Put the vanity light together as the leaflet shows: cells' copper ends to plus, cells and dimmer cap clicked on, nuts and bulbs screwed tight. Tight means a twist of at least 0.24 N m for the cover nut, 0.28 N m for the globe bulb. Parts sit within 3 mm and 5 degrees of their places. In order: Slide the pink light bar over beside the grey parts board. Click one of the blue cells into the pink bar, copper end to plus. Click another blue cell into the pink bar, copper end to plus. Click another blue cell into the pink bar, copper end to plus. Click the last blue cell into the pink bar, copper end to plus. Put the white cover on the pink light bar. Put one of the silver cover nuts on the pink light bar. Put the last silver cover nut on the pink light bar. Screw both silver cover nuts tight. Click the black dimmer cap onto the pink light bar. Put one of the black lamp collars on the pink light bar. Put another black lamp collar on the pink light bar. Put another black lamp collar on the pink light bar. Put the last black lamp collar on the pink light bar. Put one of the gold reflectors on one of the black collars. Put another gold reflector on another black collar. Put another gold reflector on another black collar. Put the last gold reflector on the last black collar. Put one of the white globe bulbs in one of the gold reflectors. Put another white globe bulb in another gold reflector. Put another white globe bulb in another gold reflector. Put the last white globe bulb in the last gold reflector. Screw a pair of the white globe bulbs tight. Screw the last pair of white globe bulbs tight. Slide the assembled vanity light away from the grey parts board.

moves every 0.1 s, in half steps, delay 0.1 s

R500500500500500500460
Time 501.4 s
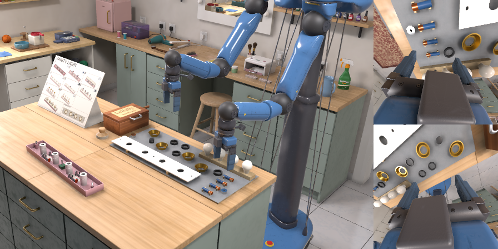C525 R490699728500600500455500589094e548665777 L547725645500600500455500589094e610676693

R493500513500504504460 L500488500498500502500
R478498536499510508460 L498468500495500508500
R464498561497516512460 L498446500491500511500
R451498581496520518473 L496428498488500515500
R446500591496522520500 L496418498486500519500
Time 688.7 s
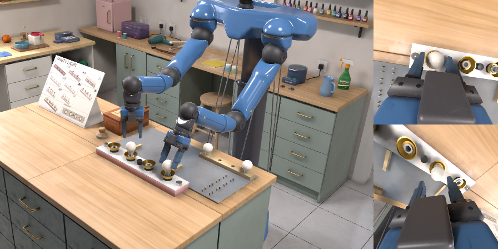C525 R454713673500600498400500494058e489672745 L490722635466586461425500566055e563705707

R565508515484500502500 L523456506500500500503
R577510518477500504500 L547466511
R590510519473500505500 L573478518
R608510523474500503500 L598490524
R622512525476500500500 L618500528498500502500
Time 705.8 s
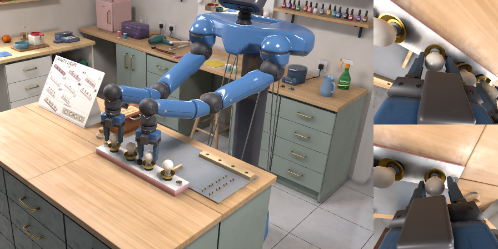C525 R428728691500600500405500532055e475690752 L469728654500600500405500532055e535681699

hold
R500500498 L500500498
R502500496 L502500496
R502500496 L502500496
R502500496500500500483 L504502498500498500483
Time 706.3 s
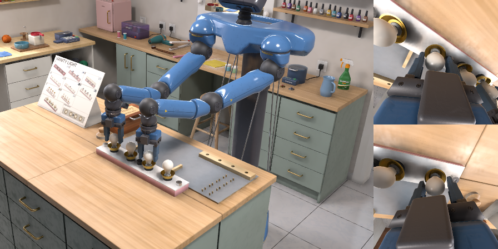C525 R428728691500600500405500532055e475690752 L470728654500600500405500532055e535681699

L502500498
R500500500
hold
hold
hold
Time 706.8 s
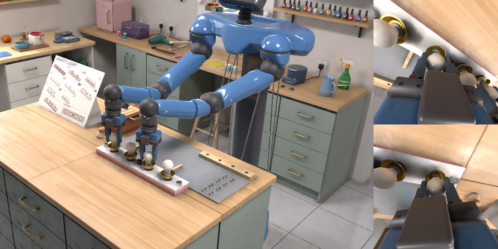C525 R428728690500600500405500532043e475689752 L470728654500600500405500531043e535680699

R502500500500508500494 L502500500500508500500
R502500500500546500500 L502500500500550498494
R500500500502584500500 L502500500500594498500
R500500500502602500500 L502500500500614500500
R502500500500606502500 L502500500500616498500
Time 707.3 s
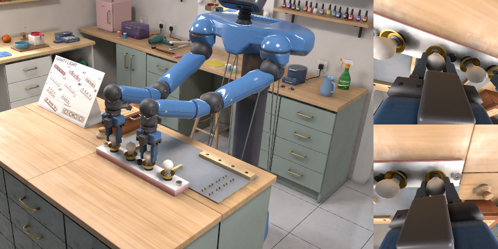C525 R428728690500600500427500569043e475689752 L470728654500600500430500572043e535681699

R500500500500606502500 L502500500500616498500
R502500500500606500500 L502500500500616498500
R502500500500606500500 L502500500500616498500
R502500500502606500500 L502500500500618500500
R502500500502606500500 L502500500502618500500
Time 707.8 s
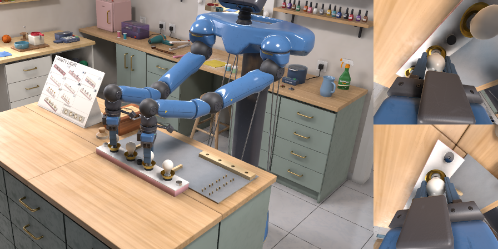C525 R428728690500600500520500598043e475689752 L470728654500600500533500594043e535681699

R502500500500606500500 L502500500502616498500
R502500500500606500500 L502500500500616498500
R502500500502606500500 L502500500500618498500
R502500500502606500500 L502500500500618498500
R502500500500608500500 L502500500500616498500
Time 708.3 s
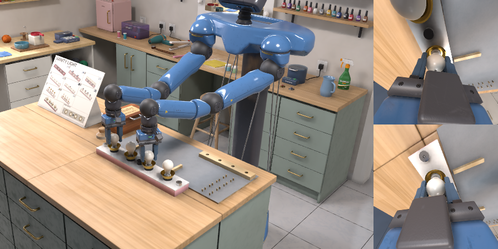C525 R428728690500600500593500536043e475689752 L470729654499600500599501512043e535681699

R502500500500608500500 L502500500500616498500
R502500500500598500500 L502500500500608498500
R502500500500560500500 L502500500500568498500
R500500500500522500500 L502500500500524498500
hold
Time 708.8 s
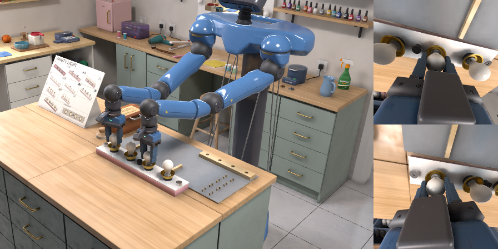C525 R428728690500600500592500460043e475689752 L470729654499600500574501433043e535680699

hold
R500500500500500500511 L502500500498500498511
hold
hold
hold
R502500500500492500500 L500498502500492500500
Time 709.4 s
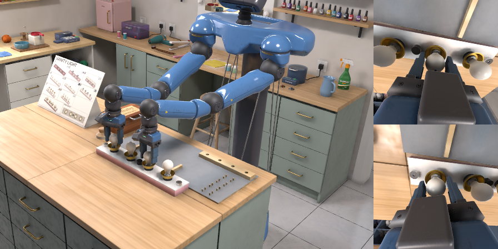C525 R428729690500600500591500459054e475689752 L470729654500600500574500433054e535680699

R502500500500450500500 L500498500500450500500
R500498500500406500500 L502500500500406500500
R500498500500386500500 L502498500498388500500
R500498500500384500500 L500498500498384500500
R500500502500382500500 L500500502500382500500
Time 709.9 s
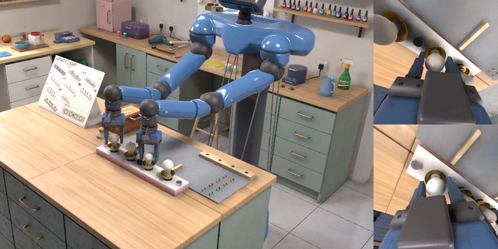C525 R429729690500600500596500528054e476689752 L470729654500600500600500497054e535680699

R500500502500382500500 L500500500500382500500
R502500502500384498500 L500500500500384500500
R502498500500384498500 L500498500498384500500
R500498500500382500500 L502498500498382500500
R500498500500382500500 L502498502500382502500
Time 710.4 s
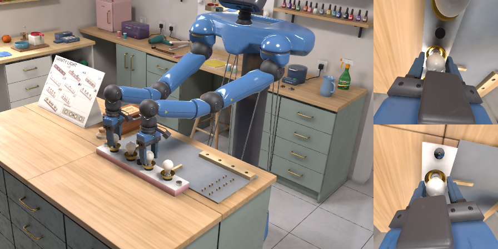C525 R429729690500600500517500599054e475689752 L470729654500600500547500588054e535680699

R500500500500382500500 L502500500500382502500
R500500500500382500500 L500500500500382500500
R500500500500382500500 L500498500500382500500
R500498500500382498500 L500498502500384500500
R502498502500384498500 L500500500500384500500
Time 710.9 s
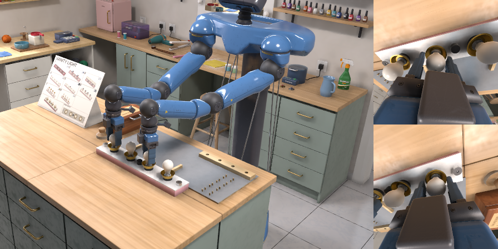C525 R428729690500600500418500558054e475689752 L470729654500600500441500581054e535681699

R502498502500384500500 L500500500500382500500
R500500500500384500500 L502500500500382500500
R500500500500382500500 L500498500498382500500
R500500500500382500500 L500498500498384500500
R500500500500382500500 L500500502500384502500
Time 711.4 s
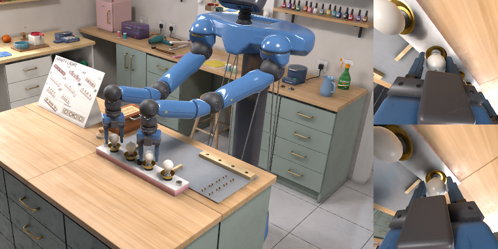C525 R428729690500600500412500452054e475689752 L470729654500600500402500482054e535680699

R502498500500384500500 L500500502500382502500
R502498500500384500500 L502500500500382500500
R500500500500382500500 L500498500500382500500
R500500500500382500500 L500498500500382500500
R500498502500382500500 L500498500498384500500
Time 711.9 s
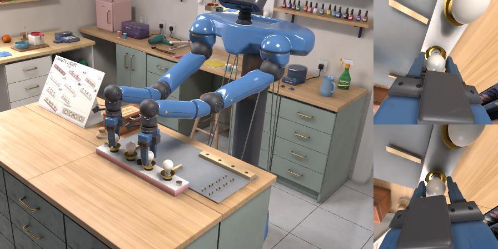C525 R428729690500600500505500400054e476689752 L470729654500600500473500404054e535680699

R500498502500390500483 L502500500498392500482
R500500500500432500500 L502500502500432500500
L500500500500476500500
hold
R502498502500500500500
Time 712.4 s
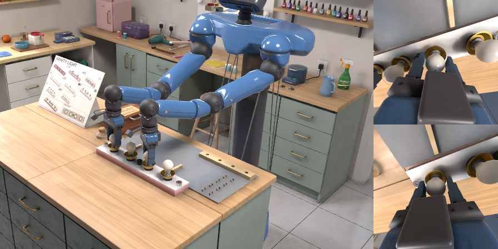C525 R428729690499600500563501422045e476689752 L470729654500600500536500407044e535680699

R502498500
R502498500500508498500 L502498500500508500500
R502498500500550500493 L502500500500550500492
R502498500500594500500 L500500500500594500500
R502498500500614500504 L500500500500614500500
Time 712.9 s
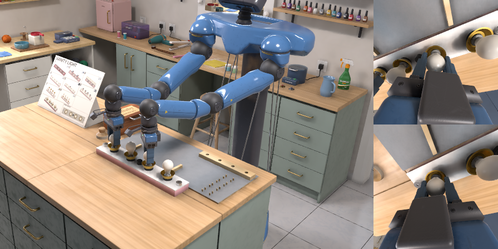C525 R428729690500600500541500409043e475689752 L470729654500600500510500401043e535681699

R502498500500616500500 L500500500502618500500
R502498500500616500500 L502500500502618500500
R502498500500618502500 L502500502500616500500
R502498500500618502500 L502500502500616498500
R502498500500618500500 L502500502502618498500
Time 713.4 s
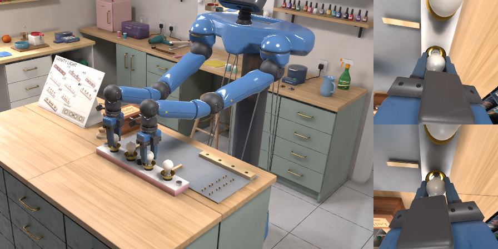C525 R428729690500600500436500423043e475689752 L470729654500600499416499446043e535681699

R500498500500618500500 L502500502502618498500
R500498500500616502500 L502500502500618498500
R500498500500618502500 L502500502500618498500
R500498500500618502500 L504500502500618498500
R500498500500618502500 L504500502500618498500
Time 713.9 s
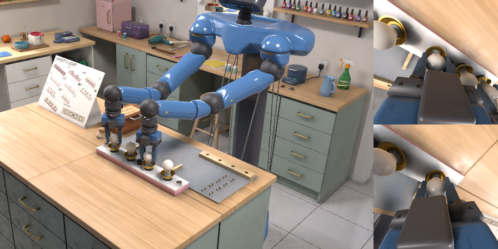C525 R428729690500600500403500524043e475689752 L470729654499600500415499553043e535681699

R500498500500618502500 L504500502500616496500
R500498500500618502500 L504500500500618498500
R500498500502618502500 L504500500500618498500
R500498500502618502500 L504500500498616498500
R500498500502616502500 L504500500498616498500
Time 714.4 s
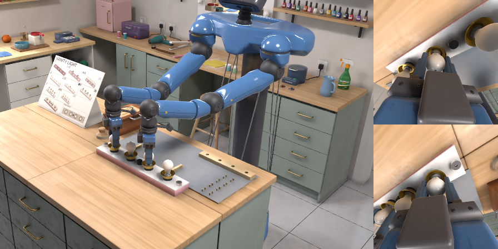C525 R428729690500600500479501598043e475690752 L470729654499600501510500599043e535680699

R500498502502616502500 L504500500498618498500
R500498502502618500500 L504500500500618500500
R500498502502618500500 L502500500500618500500
R502498500502618500500 L502500500500618500500
R502498500502618500500 L502500498500618500500
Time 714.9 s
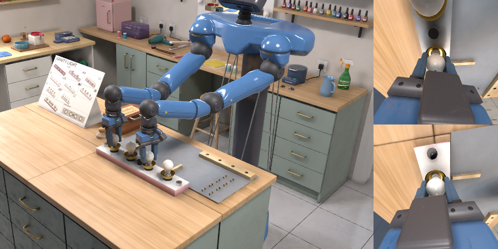C525 R428729690500600500578500562043e476690752 L470729654500600500594500534043e535680699

R502498500500618500500 L502500498500618500500
R502498500500618500500 L502500500500616500500
R502498500500610500500 L502500500500608500500
R502498500500568500500 L502500500500568500500
R502498500500524500500 L502498500500524500500
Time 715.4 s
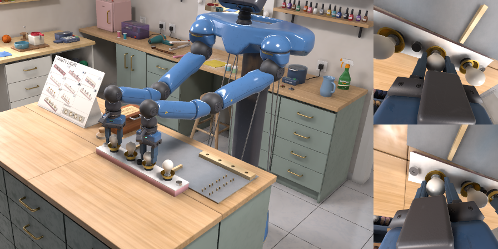C525 R428729690500600500593500463043e476690752 L470729654500600500577500436043e535681699

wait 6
L502496500
hold
hold
R502496500500500500511 L502496500500500500511
hold
hold
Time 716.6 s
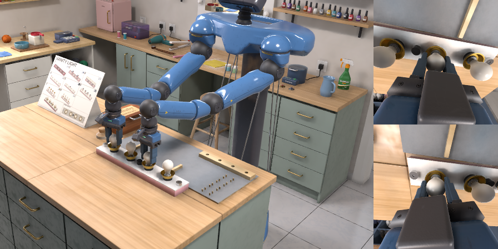C525 R428729690500600500591500459044e476690752 L470729654500600500574500433043e535681699

hold
hold
hold
R500502502500472500500 L500502500500474500500
R500502502500426500500 L500500500500426500500
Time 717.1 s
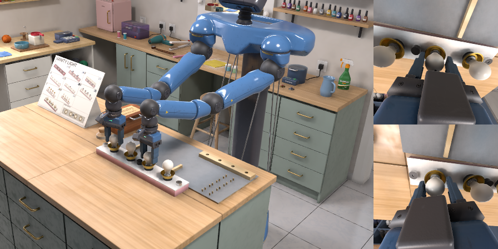C525 R429729690500600500594500467054e476690752 L470729654500600500579500439054e535681699

R500500500500394498500 L502500502500394500500
R500498500500384498500 L502498502500384500500
R502498500500384500500 L500500500500384500500
R502498502500384500500 L500498500500384500500
R500498500500382500500 L500500500500382500500
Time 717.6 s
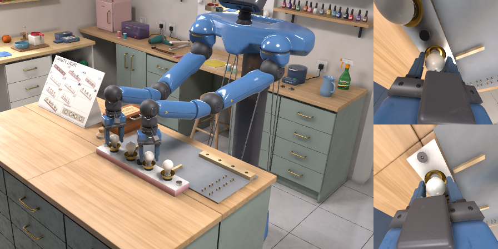C525 R429729690500600500575500567054e476690752 L470729654500600500592500540054e535681699

R500500500500382500500 L500500502500382500500
R500500500500382500500 L500498502498382500500
R500500502500382498500 L502500500498382500500
R500498502500382498500 L502500500500382500500
R502498500500384500500 L502498500500384500500
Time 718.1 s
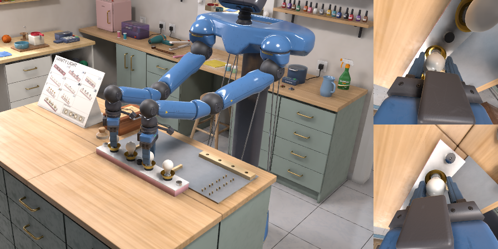C525 R429729690500600500472500596054e475689752 L470729654500600500504500600054e535681699

R502498500500384500500 L500498500500384500500
R500500500500382500500 L500498500500382500500
R500500500500382500500 L500498500500382500500
R500498500500382500500 L500500500500382500500
R500498500500382500500 L500500500498382502500
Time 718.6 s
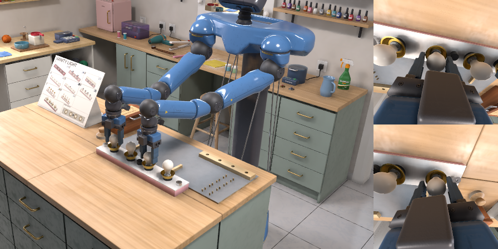C525 R429729690500600500401500517054e476690752 L470729654500600500412500547054e535680699

R500498500500382500500 L502500502498382502500
R502500502500384500500 L502500502500384500500
R502500502500384500500 L500498500500384500500
R500500500500382500500 L500498500500382500500
R500498500500382500500 L500500500500382500500
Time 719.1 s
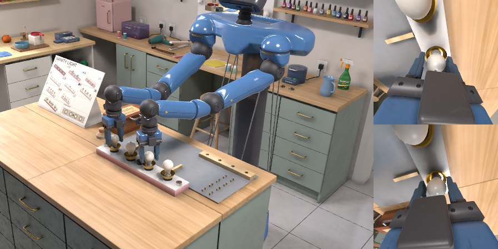C525 R429729690500600500441500419054e476690752 L470729654500600500419500441054e535681699

R500498500500382500500 L500498500498382500500
R500500500500382500500 L500500500498382500500
R500498500500382500500 L500500502500382502500
R502498500500384500500 L502498500500384502500
R502500500500410500481 L502500500500410500483
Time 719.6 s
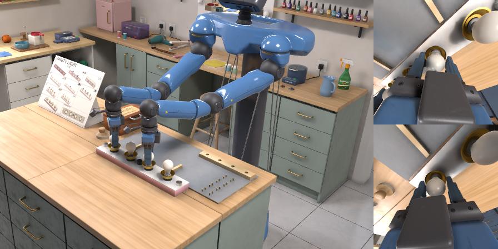C525 R429729690500600500547500412054e476690752 L470729654500600500517500401054e535681699

R500500500500456500500 L500498500500456500500
hold
R500498502
hold
hold
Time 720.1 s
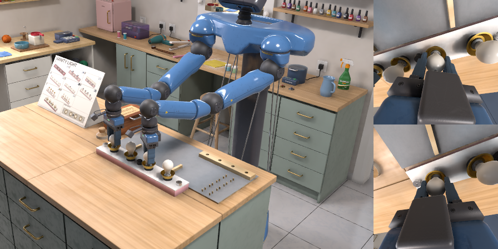C525 R428729690500600500563500423043e476690752 L470729654500600501536501407043e535681699

R502498500500528500500 L500500500498528500493
R502500500500574500500 L500500500500574500500
R502500500500606500500 L500500500500606500500
R502500500500616500500 L500500500500616500500
R502500500500618500500 L500500502500618500500
